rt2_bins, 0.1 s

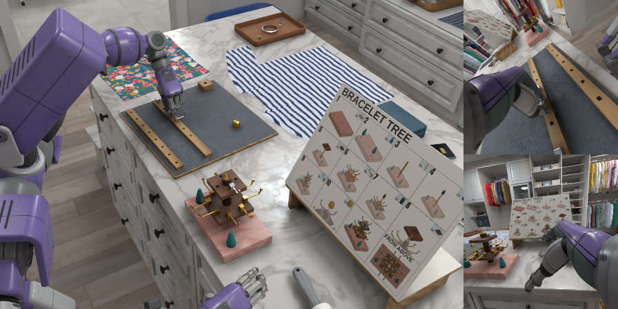R 474 -220 1041, 20 74 -64, 91 11 41, 96, tips 15 -12 123, 21 106 124, 4 106 125, -13 107 122. L 389 559 941, 0 0 -100, -44 90 0, 11, tips 15 -29 125, 15 -65 126, 7 -44 74, -10 -40 66. Base. Camera 388 -826 1904, 11 76 -64, 99 -15 0

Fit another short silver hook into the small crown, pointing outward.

0 128 128 128 128 128 128 0 128 128 128 128 128 128 128 128 128 128 128 128 128 128 128 128 128 128 246 128 122 128 128 133 128 128 128 128 128 128 128 128 128 128
